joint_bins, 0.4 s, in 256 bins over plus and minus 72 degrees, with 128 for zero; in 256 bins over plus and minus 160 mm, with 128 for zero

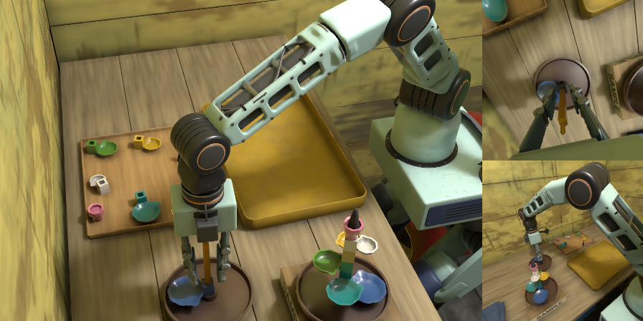R joints -39 36 -21 82 13 65 111, 538 242 879, 0 0 -100, -100 8 0, 33. Torso joints 228. Base. Camera 640 933 1746, -17 -73 -66, -97 23 0

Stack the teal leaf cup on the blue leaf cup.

129 121 126 112 125 150 130 62 128 128 128 128
